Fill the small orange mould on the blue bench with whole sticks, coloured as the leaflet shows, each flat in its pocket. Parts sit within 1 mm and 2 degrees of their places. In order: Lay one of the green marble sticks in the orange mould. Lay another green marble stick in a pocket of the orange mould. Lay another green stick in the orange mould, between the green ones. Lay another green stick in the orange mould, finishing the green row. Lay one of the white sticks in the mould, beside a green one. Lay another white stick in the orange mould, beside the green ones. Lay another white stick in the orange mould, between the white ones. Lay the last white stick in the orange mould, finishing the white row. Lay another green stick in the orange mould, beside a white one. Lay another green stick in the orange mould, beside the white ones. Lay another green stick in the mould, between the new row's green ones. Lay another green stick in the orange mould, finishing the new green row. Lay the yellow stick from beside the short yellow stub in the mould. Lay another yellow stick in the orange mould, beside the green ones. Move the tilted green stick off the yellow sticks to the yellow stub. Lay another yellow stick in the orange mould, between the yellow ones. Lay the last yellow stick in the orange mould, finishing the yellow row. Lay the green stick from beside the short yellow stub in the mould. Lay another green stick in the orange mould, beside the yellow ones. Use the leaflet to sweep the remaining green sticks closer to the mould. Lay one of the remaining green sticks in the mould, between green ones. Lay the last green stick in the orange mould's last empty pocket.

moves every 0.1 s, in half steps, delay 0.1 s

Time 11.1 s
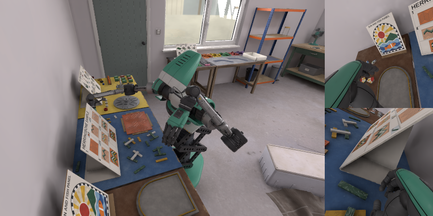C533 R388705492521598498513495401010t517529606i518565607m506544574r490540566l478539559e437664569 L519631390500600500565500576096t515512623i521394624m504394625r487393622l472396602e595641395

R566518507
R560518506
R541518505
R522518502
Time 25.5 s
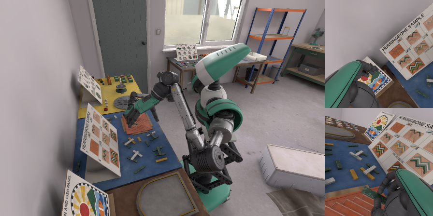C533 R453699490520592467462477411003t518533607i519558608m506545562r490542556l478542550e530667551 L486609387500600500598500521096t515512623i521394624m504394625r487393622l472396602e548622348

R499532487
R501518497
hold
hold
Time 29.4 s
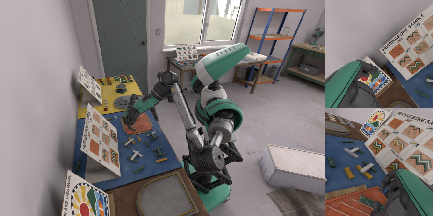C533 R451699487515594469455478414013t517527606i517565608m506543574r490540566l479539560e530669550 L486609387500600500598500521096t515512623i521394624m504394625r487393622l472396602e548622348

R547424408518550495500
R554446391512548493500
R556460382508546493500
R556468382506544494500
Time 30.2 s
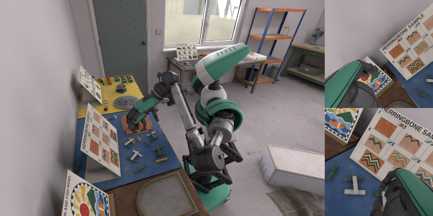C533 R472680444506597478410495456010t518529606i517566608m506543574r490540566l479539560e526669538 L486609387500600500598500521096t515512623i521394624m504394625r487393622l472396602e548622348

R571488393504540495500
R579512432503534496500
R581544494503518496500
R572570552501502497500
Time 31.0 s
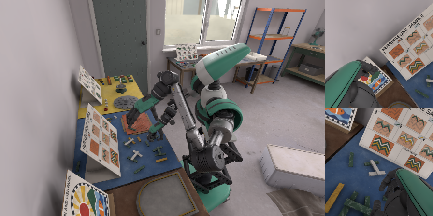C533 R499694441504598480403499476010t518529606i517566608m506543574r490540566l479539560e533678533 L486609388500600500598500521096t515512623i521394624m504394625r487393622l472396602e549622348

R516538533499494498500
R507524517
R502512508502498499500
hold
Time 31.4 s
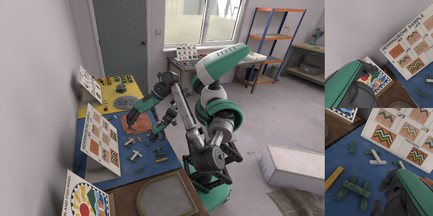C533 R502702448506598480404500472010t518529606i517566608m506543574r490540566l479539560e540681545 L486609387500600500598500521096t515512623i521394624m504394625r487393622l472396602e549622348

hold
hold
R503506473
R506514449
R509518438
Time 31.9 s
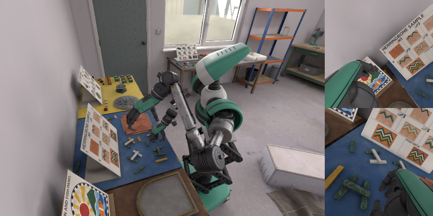C533 R502703444506598480404500472010t518529606i517566608m506543574r490540566l479539560e539681540 L486609388500600500598500521096t515512623i521394624m504394625r487393622l472396602e549622348

R509520445
R508520464
R504520482e499502489
R502516495
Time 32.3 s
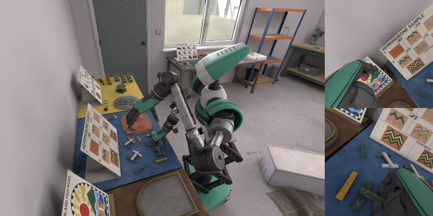C533 R504707435506598481404500472010t518529606i517566608m506543574r490540566l479539560e539683533 L486609387500600500598500521096t515512623i521394624m504394625r487393622l472396602e549622348

R499512498
hold
hold
hold
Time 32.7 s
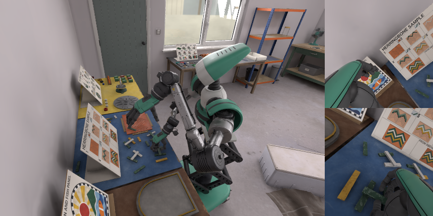C533 R504709434506598480404500472010t518529606i517566608m506543574r490540566l479539560e539683533 L486609387500600500598500521096t515512623i521394624m504394625r487393622l472396602e548622348

Rt500501500i501496499
Rt500504500i501494499
hold
Rt500503500i500495500
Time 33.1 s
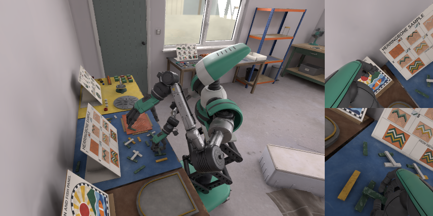C533 R504709434506598480404500472006t518531606i518561608m506543574r490540566l479539560e539683533 L486609387500600500598500521096t515512623i521394624m504394625r487393622l472396602e548622348

Rt500502500i500495500
Rt500502500i500495500
Rt500499499i500499499
Rt500502498i500497498m500500498r500500498l500500498
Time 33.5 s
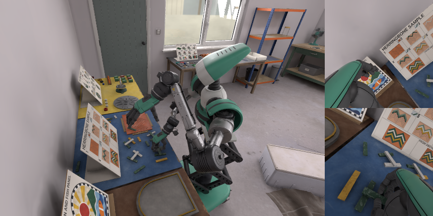C533 R504709434506598480404500472003t518532607i518558608m506543574r490540566l479539560e539683533 L486609387500600500598500521096t515512623i521394624m504394625r487393622l472396602e548622348

Rt501505497i501496497m500500497r500500497
Rm500500497l501500497
Rt500506497i501494497m500500497r500500497
Rm500500497r500500497l501500498
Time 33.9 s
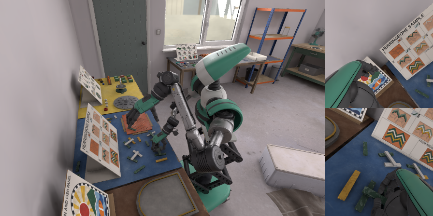C533 R504709434506598480404500472003t518533606i518558608m506543571r490540563l479540557e539683533 L486609387500600500598500521096t515512623i521394624m504394625r487393622l472396602e548622348

Rm500500497l500500498
Rm500500497r500500497l500500498
hold
Rm500500497r500501497l500501498
R501492502
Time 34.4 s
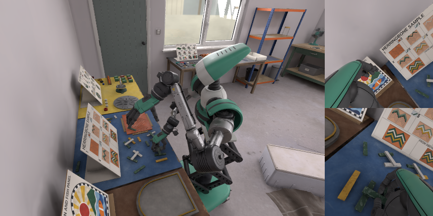C533 R504709434506598480404500472003t518533607i518558608m506544567r490540560l479540554e539683533 L486609387500600500598500521096t515512623i521394624m504394625r487393622l472396602e548622348

R501484502m500500497r500501498l500501498
R495468507500498500500
R486456519498494501500m500501498r500501498l500501498
R463458550496486502500
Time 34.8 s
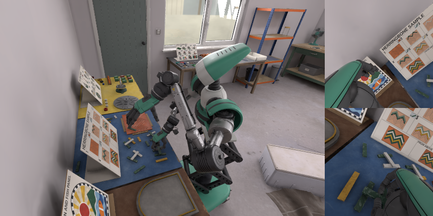C533 R503706435506598480404500471003t518533607i518558608m506544564r490541557l479541552e538682533 L486609387500600500598500521096t515512623i521394624m504394625r487393622l472396602e548622348

R440472578496476502500
R426484598495470503500r499501499
R423490601494468501500e508454605
R424496603494468501500e511450594
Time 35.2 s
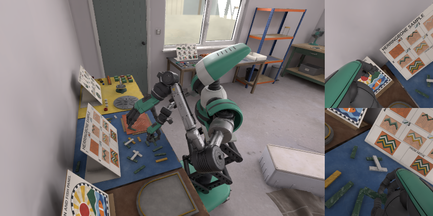C533 R493700449507597479410498457003t518533607i518558608m506545563r490542556l478542551e537677548 L486609387500600501598500521096t515512623i521394624m504394625r487393622l472396602e549622348

R423498601494468501500
R423500601494468501500
R423498601492468502500
R423498601492468502500
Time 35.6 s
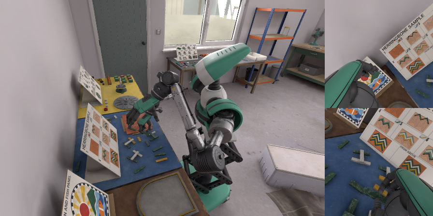C533 R477699469512597477422495438003t518533607i518558608m506545563r490543556l478542551e539667564 L486609387500600501598500521096t515512623i521394624m504394625r487393622l472396602e549622348

R425498600494468501500
R427498599493468499500
R426500598493468499500
R425502596495468498500
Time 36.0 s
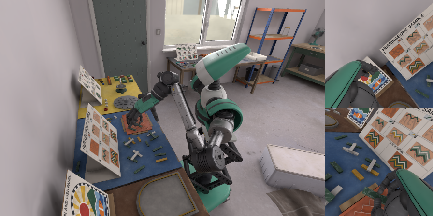C533 R460699493518595475440490421003t518533607i518558608m506545563r490543556l478542551e535662566 L486609387500600500598500521096t515512623i521394624m504394625r487393622l472396602e549622348

R427504592496470500500
R440510581496474500500
R451518565497478499500
R472524540500486500500
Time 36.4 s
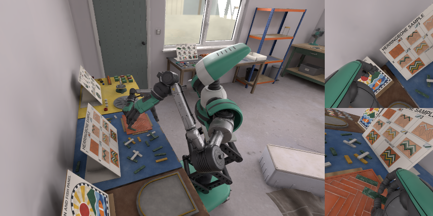C533 R447700509522594474455487412003t518533607i518559608m506545563r490543556l478542551e526657557 L486609387500600500598500521096t515512623i521394624m504394625r487393622l472396602e549622348

R489528517
R497524506503498501500
hold
hold
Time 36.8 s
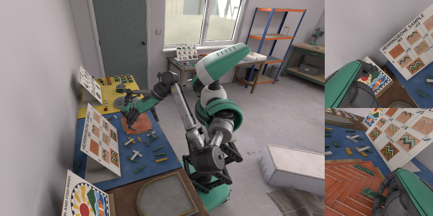C533 R443705514524594475461486409003t518533607i518559608m506545563r490543556l478542551e520653549 L486609387500600500598500521096t515512623i521394624m504394625r487393622l472396602e549622348

hold
R499506498500502500500
R495512496
R495514496500502500500
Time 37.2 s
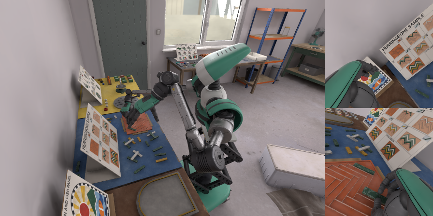C533 R443706514524594475460486409003t518533607i518559608m506545563r490543556l478542551e519653547 L486609387500600500598500521096t515512623i521394624m504394625r487393622l472396602e549622348

R497512495
R497510495
R498508496
R497504499501500502500
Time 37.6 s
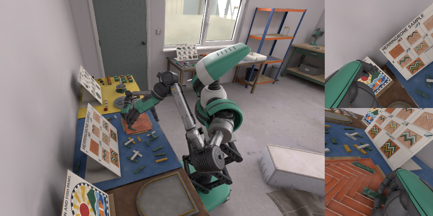C533 R442708513524594475460486410003t518533607i518559608m506545563r490543556l478542551e519652545 L486609387500600500598500521096t515512623i521394624m504394625r487393622l472396602e549622348

R499504503502500504500
R498502505502502504500
R497502506502502504500
R498502505
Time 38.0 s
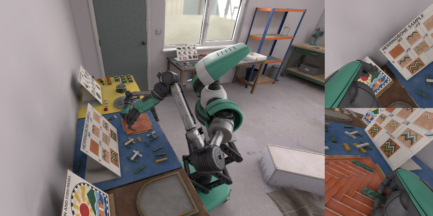C533 R442709513522594476460486410003t518533607i518559608m506545563r490543556l478542551e519653546 L486609387500600500598500521096t515512623i521394624m504394625r487393622l472396602e549622348

hold
hold
R499500503t500504498i502493496
hold
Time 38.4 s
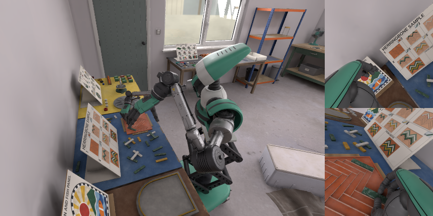C533 R441709514521595476460486410003t518533606i518559608m506545563r490543556l478542551e519653546 L486609387500600500598500521096t515512623i521394624m504394625r487393622l472396602e549622348

hold
Rt499503498i500495497
Rt500501499i500498499
Rt500499500i500501500
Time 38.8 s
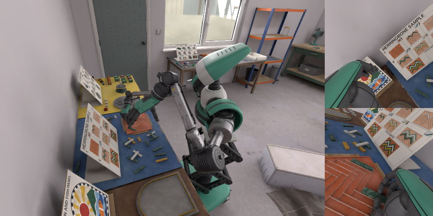C533 R441709514521595476459486410003t518533607i519559608m506545563r490543556l478542551e519653546 L486609387500600500598500521096t515512623i521394624m504394625r487393622l472396602e549622348

Rt500498500i500501500
Rt500497500i500502500
Rt500497500i500503500
Rt500496500i500504500
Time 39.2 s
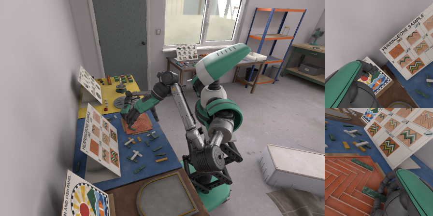C533 R441709514521595476459486410007t518531606i519561608m506545563r490543556l478542551e519653546 L486609387500600500598500521096t515512623i521394624m504394625r487393622l472396602e549622348

Rt500498500i499504500m500500501r500500501l500500501
Rm500499505r500500503l500499504
Rt499501500m500498507r501497505l500499503
Rm500499507r500498506l501498505
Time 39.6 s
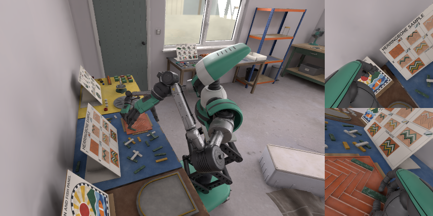C533 R441709514521595476459486410011t518528606i518565608m506544566r490542558l478541553e519653546 L486609387500600500598500521096t515512623i521394624m504394625r487393622l472396602e549622348

Rm500500506r500499503l500500503
Rm500501504r500500502l500500503
Rr500500502l500500502
Rm500500501
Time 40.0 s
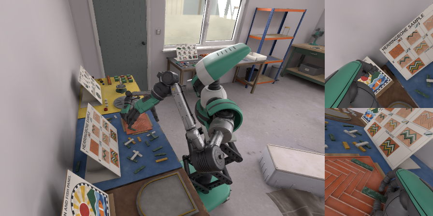C533 R441709514521595476459486410010t517529606i518565608m506544573r490540563l478540557e519653546 L486609387500600500598500521096t515512623i521394624m504394625r487393622l472396602e549622348

R502496499m500500501r500500502
R503478494500498500500r500500502l501500501
R509460484501496502500r500500502
R528456451503490501500
R548468417504484500500l500499501
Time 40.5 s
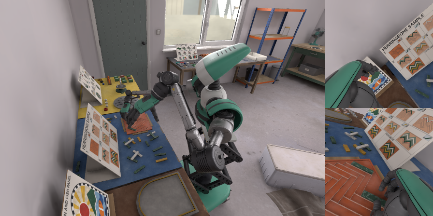C533 R442705512521595477461486409010t517529606i518565608m506544574r490540565l479540559e520654549 L486609387500600500598500521096t515512623i521394624m504394625r487393622l472396602e549622348

R560482397504480500500e517522514
R561492391505478502500
R561498391505478502500
R561500391504478503500
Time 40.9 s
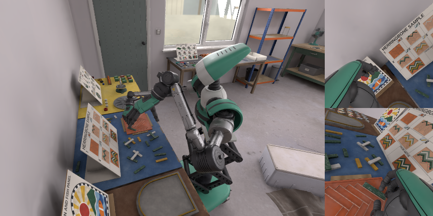C533 R454701491523596485475490404010t517529606i518565608m506544574r490540566l478539560e524659551 L486609387500600500598500521096t515512623i521394624m504394625r487393622l472396602e548622348

R561500391503480501500
R559500392504480500500
R559500392505478502500
R561500391504478503500e486502453
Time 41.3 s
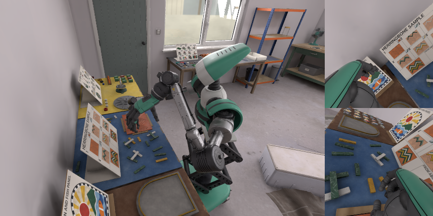C533 R467701469524597491490494401010t517529606i518565608m506544574r490540566l478539560e523662543 L486609387500600500598500521096t515512623i521394624m504394625r487393622l472396602e548622348

R562500393504478503500
R562500393505480504500
R562500393505480504500
R560502394504480503500
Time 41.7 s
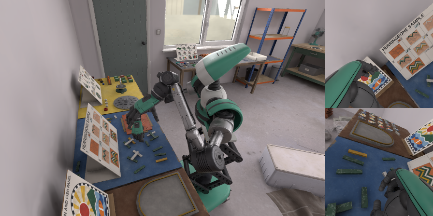C533 R480701447523597499505497400010t517529606i518565608m506544574r490540566l478539560e520662531 L486609387500600500598500521096t515512623i521394624m504394625r487393622l472396602e548622348

R551504410504482503500
R540504428504486503500
R527508453502490504500
R517512473501494502500
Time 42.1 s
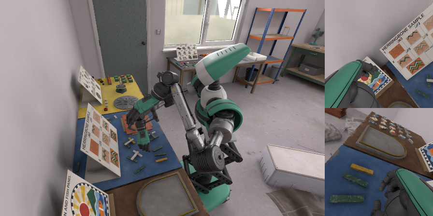C533 R489702431521598504516500401010t517529606i518565608m506544574r490540566l478539560e519662520 L486609387500600500598500521096t515512623i521394624m504394625r487393622l472396602e548622348

R508510489
hold
R500500500
hold
R505500502
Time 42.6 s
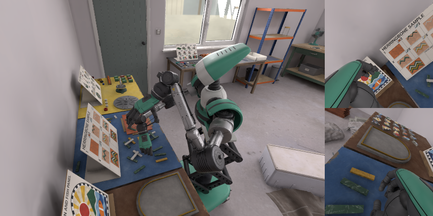C533 R491704427520598505519501402010t517529606i518565608m506544574r490540566l478539560e520662517 L486609387500600500598500521096t515512623i521394624m504394625r487393622l472396602e548622348

R529506502
R554514502498500501500e511520533
R565518503
R562520505
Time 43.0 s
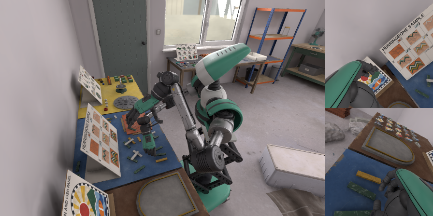C533 R498706428520598504519500402010t517529606i518565608m506544574r490540566l478539560e521664520 L486609387500600501598500521096t515512623i521394624m504394625r487393622l472396602e548622348

R543522504
R523520501
R506514499
R502510499
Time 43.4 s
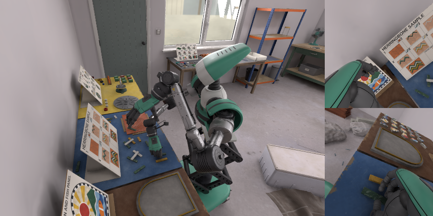C533 R506710428520598504519500402010t517529606i518565608m506544574r490540566l478539560e524669525 L486609387500600500598500521096t515512623i521394624m504394625r487393622l472396602e549622348

hold
hold
hold
Rt500505500i500494499
R500498500
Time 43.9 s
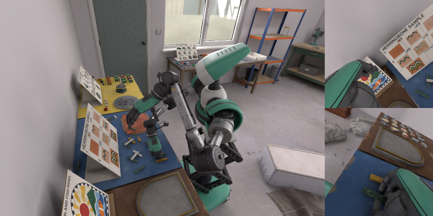C533 R506711428520598504519500402009t517530606i518564608m506544574r490540566l478539560e524669525 L486609387500600500598500521096t515512623i521394624m504394625r487393622l472396602e549622348

hold
Ri500495500
Rt500498500i500500501
Rt500499499i500498499m500500499l500500499
Rt501502498i501497497m500500497r500500497l501500497
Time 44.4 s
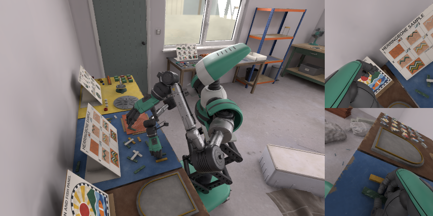C533 R506711428520598504519500402004t517532607i518559608m506544574r490540566l478539560e524669525 L486609387500600500598500521096t515512623i521394624m504394625r487393622l472396602e549622348

Rt501506498i501494497
Rm500500497r500500497l501501497
Rt500505498m500500497r500500497l501501497
Rm500500497
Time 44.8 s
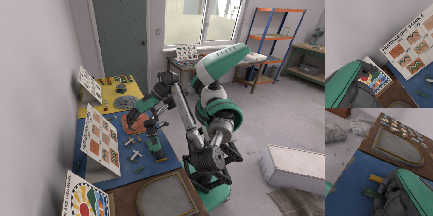C533 R506711428520598504519500402003t518533606i518559608m507544571r490540563l479540556e524669525 L486609387500600500598500521096t515512623i521394624m504394625r487393622l472396602e549622348

Rm500500497r500500497l500500498
Rm500500497r500500497l500500498
hold
Rm500500497r500501498l500501498
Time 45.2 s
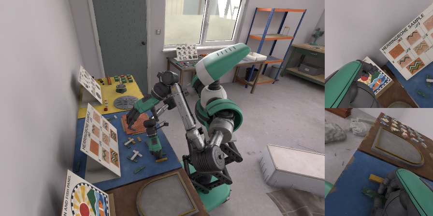C533 R506711428520598504519500402003t518533606i518559608m507544566r490540559l479540553e524669525 L486609387500600500598500521096t515512623i521394624m504394625r487393622l472396602e549622348

R500498500
R500494500
R499484503m500501498r499501499l500501499
R497466506500504500500
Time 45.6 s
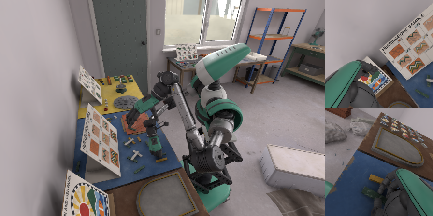C533 R506709428520598504519500402003t518533607i518559608m507544564r490541557l479541552e524668525 L486609387500600500598500521096t515512623i521394624m504394625r487393622l472396602e549622348

R490454515498512501500
R473456538498532501500r500501499
R457470563496550500500
R448484576496560500500
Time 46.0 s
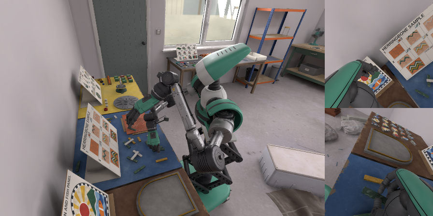C533 R501701435520598499498499400004t518533607i518559608m507545563r490542556l478542551e524667535 L486609387500600501598500521096t515512623i521394624m504394625r487393622l472396602e549622348

R448492576496562502500
R447496575497562504500
R449496574497562504500
R449498574497562504500
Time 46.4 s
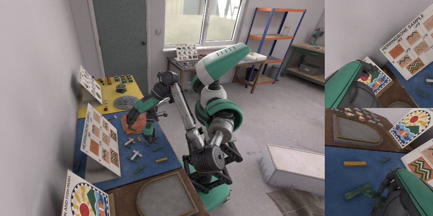C533 R489700450515598488455496411004t518533607i518559608m507545563r490542556l478542551e531669551 L486609387500600501598500521096t515512623i521394624m504394625r487393622l472396602e549622348

R449498574499562503500
R449498574499562503500
R449498574500562504500e526498538
R449498574500562504500
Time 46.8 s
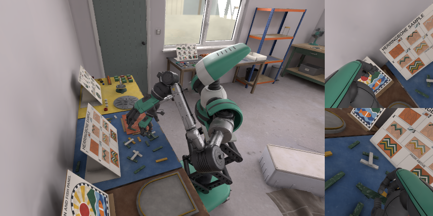C533 R479700465506598482421494439004t518533607i518559608m507545563r490542556l478542551e537669561 L486609387500600500598500521096t515512623i521394624m504394625r487393622l472396602e548622348

R448496572500562504500
R450498571502562504500
R450498571502562504500
R450498571502562504500
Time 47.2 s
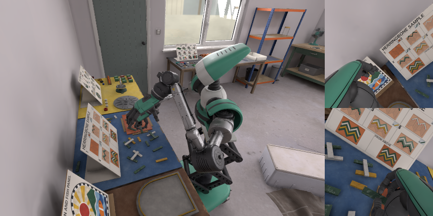C533 R468699480495598482403491478004t518533607i518559608m507545563r490542556l478542551e541670564 L486609387500600500598500521096t515512623i521394624m504394625r487393622l472396602e548623348

R448498572502562504500
R450502571504562503500
R451504568504562503500e486504478
R457510558505554502500
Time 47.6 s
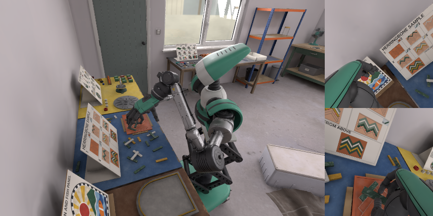C533 R458699493487598487402490516004t518533607i518559608m507545563r490542556l478542551e541671562 L486609387500600500598500521096t515512623i521394624m504394625r487393622l472396602e548623348

R466518546505542502500
R480528527503526501500
R492530511
R498520501
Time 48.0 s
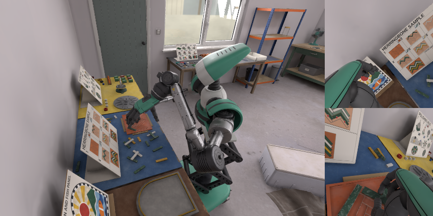C533 R452703502483598492409488541004t518533607i518559608m507545563r490542556l478542551e539672559 L486609387500600500598500521096t515512623i521394624m504394625r487393622l472396602e548622348

hold
hold
hold
R494504506501500497500
R488510511500500496500
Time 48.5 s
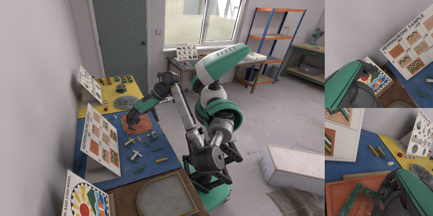C533 R451705502484598493409488541004t518533607i518559608m507545563r490542556l478542551e539673558 L486609387500600500598500521096t515512623i521394624m504394625r487393622l472396602e548622348

R490510510
R494510506
R496510502
R496508502
